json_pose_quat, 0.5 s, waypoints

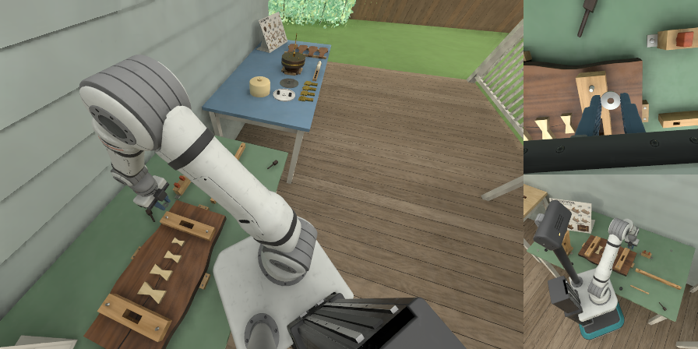R 447 320 139, 2 0 -100, 70 -71 2, 24. Base. Camera -12 117 777, 52 -27 -81, -46 -89 0
{"arm": {"position": [0.447, 0.320, 0.139], "rotation": [0.006, 0.925, 0.379, 0.007], "gripper": 0.024}, "base": [0.000, 0.000, 0.000]}

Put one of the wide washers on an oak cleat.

{"arm": {"position": [0.426, 0.344, 0.133], "rotation": [-0.002, 0.926, 0.378, 0.006], "gripper": 0.000}}
